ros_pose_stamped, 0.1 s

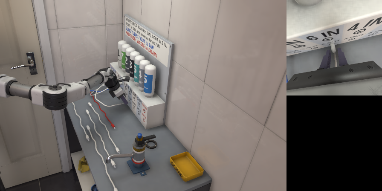R 900 -36 59, 49 -1 -87, -2 -100 0, 23. Base. Camera 421 -1169 856, 40 75 -52, 90 -44 5
pose: {position: {x: 0.9001, y: -0.0359, z: 0.0592}, orientation: {x: 0.968, y: -0.011, z: 0.252, w: 0.002}}
gripper: {position: 0.0226}
base: {forward: 0.0000, left: 0.0000, turn_left: 0.000}

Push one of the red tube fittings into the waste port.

pose: {position: {x: 0.8820, y: -0.0455, z: 0.0792}, orientation: {x: 0.963, y: -0.091, z: 0.251, w: 0.023}}
base: {forward: -0.0001, left: 0.0000, turn_left: 0.000}
